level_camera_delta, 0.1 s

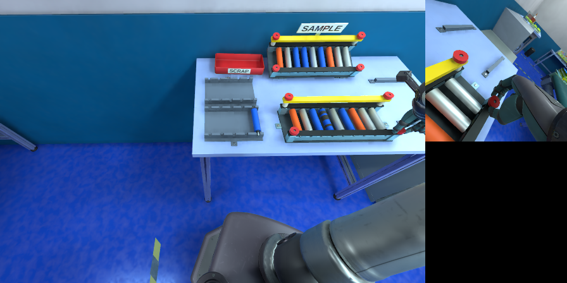R 636 518 373, -1 100 1, 97 1 23, 21, tips 15 30 124, 24 66 125, 6 64 125, -10 40 63, -21 40 57. Base. Camera 573, 0 85 53, 100 0 0

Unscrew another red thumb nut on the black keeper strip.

R500500501500468499485t503523492i498488497m500488495r500500499l501501499 B500500500
